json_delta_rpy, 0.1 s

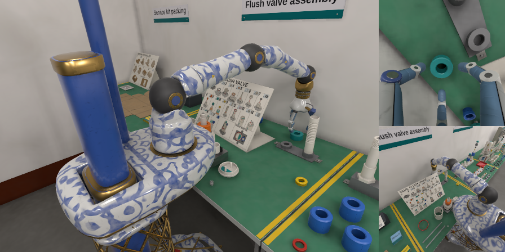R 688 -93 62, -1 0 -100, -47 88 1, 73, tips 0 -45 146, 39 22 147, -38 22 146. Base. Camera -273 -574 593, 51 73 -45, 79 -60 -8

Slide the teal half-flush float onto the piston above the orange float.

{"arm": {"position": {"x": 0.2, "y": 0.0, "z": -1.3}, "grip": 0.52}}
